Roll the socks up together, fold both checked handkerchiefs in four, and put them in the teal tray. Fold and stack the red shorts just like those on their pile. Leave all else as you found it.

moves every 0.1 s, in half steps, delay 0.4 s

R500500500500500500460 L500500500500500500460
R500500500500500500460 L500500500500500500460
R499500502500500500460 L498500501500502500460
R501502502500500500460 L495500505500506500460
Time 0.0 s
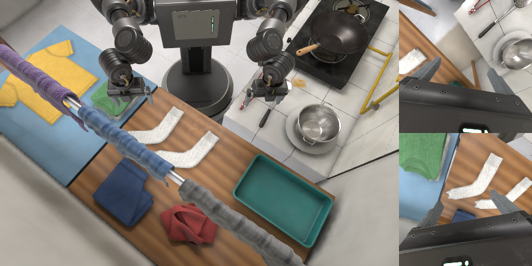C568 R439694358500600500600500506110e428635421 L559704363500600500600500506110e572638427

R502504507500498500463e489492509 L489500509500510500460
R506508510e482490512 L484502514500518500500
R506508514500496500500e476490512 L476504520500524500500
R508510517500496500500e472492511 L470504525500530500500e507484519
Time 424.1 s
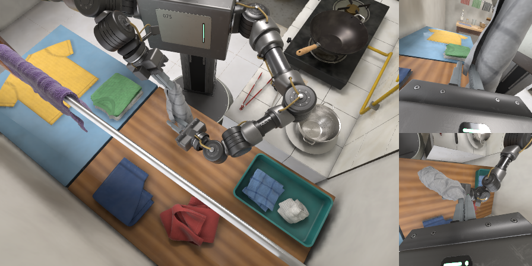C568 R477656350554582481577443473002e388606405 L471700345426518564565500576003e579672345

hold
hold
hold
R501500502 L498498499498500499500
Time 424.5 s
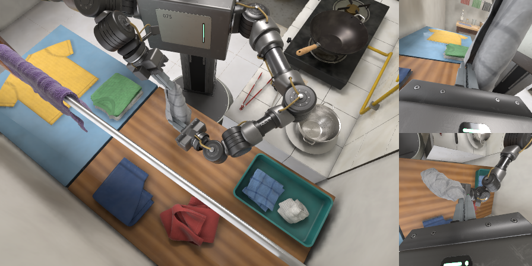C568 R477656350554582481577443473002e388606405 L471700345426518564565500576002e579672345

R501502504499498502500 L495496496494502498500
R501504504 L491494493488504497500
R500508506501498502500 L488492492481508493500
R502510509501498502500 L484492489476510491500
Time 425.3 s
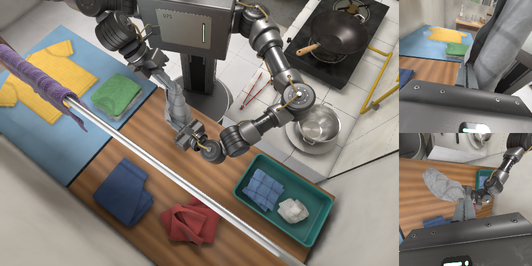C568 R478657351553582481578443473002e389606405 L470700344428524565567504574002e576667344

R503512511501496504500 L480484484468512489500
R501512511501496504500 L480482484470514487500
R502512513 L482478484470514487500
R502512513501496502500 L482476484470512489500
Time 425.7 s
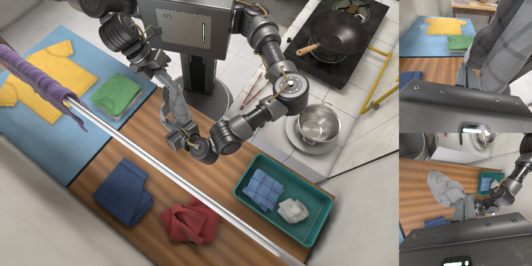C568 R478660353551584483580446475002e390605405 L466697341436544563574514565002e563650344

R502510513501496502500 L482476484468512489500
R502510513501496504500 L482474484468512489500
R502510513 L482474482468514489500
R501510513501498504500 L482474484470514489500
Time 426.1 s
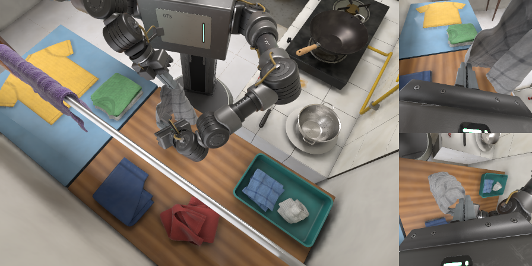C568 R479662355550585485582448476002e391605404 L462694338445559559581519556002e555639346

R501510513501496504500 L482472484470512487500
R503510511 L485472485470512487500
R504508509501496502500 L489470488468512489500
R504508507501496502500 L490468491468514489500
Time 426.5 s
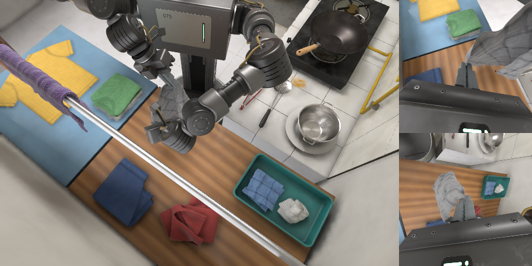C568 R479664358548587486584450478002e391605404 L458688334455576548587525543002e541624354

R503506505501496504500 L491466493468514489500
R503506505501498504500 L493466496470514489500
R503506505501498504500 L493466496470512489500
R505506505 L495466495470512487500
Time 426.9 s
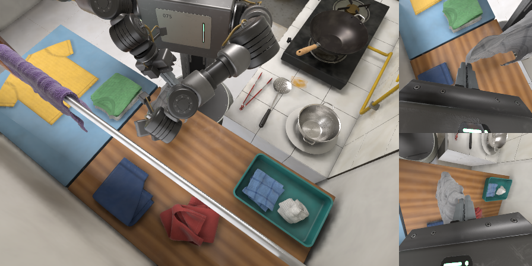C568 R480666360546588488585452479002e392605404 L455683331465587534592525530002e531614362

R503506505501496502500 L495468495470512487500
R503504505501496502500 L495470495472512490500
R503504505 L495476496477510492500
R503502503499498502500 L497480497485506494500
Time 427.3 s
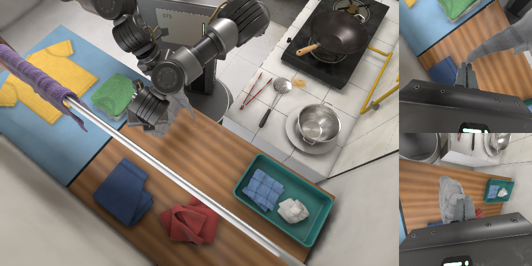C568 R480667361544589490587455481002e394604404 L454676330474595518596523517002e523606372

L499488498490504497500
L501494498
hold
hold
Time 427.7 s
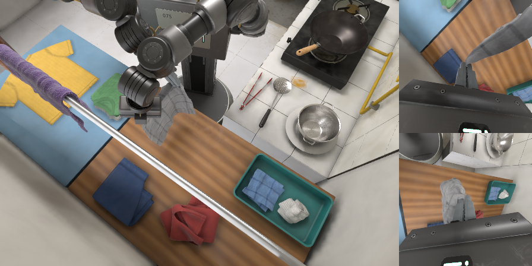C568 R481668362543590491588456482002e395604403 L453671329481598502598518506002e518601381

hold
hold
hold
hold
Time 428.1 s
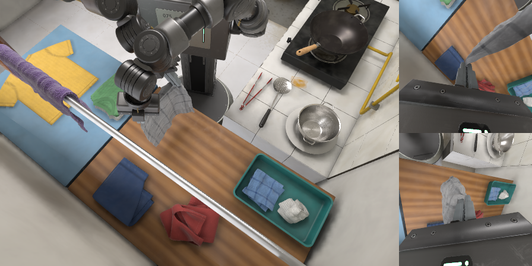C568 R481668362543590491588456482002e395604403 L453670329482598500598518504002e518601382

hold
hold
hold
hold
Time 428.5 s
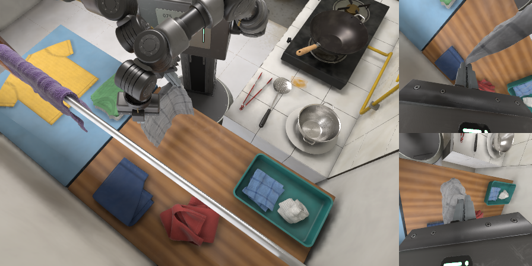C568 R481668362543590491588456482002e395604403 L453670329482598500598518504002e518601382

R500502500 L500500500
R500504500 L501504498
R502510501501502498500 L503510497499496502500
R504518499499504496500 L505516495499494504500
R507528496498506491500 L511524491498490508500
R508536494497508489500 L514532487497488510500
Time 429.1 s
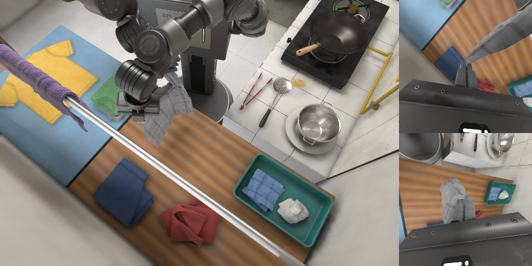C568 R481668362543590491588456482002e395604403 L453670329482598500598518504002e517601382

R510544494498508487500 L515538483499486512500e540510470
R510546493496508484500 L516542482499486512500e544518461
R513546489496508486500 L521542479497488510500e545522459
R516544486497508489500 L522540479498490508500e542520462
